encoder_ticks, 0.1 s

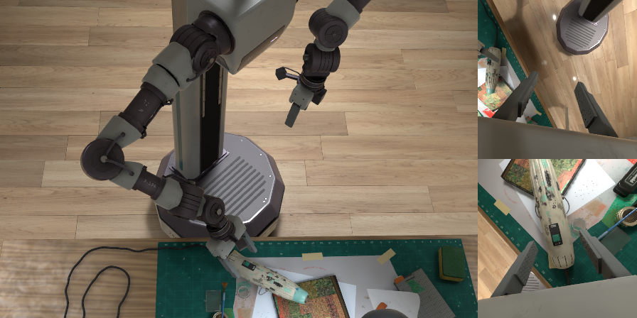R joints 9 78 -38 115 -31 -27 88, 451 -395 69, 55 11 -83, 19 -98 0, 79. L joints 131 1 -109 124 -42 23 -132, 319 -65 311, -7 -12 -99, -16 98 -11, 68. Torso joints 744. Camera 800 -924 1614, -32 42 -85, 73 68 6
2147,2932,1614,3357,1700,1740,3054,79,3543,2054,805,3459,1568,2315,543,68,744

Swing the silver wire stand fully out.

2162,2879,1608,3304,1700,1738,3009,79,3476,2074,791,3439,1595,2261,586,33,744
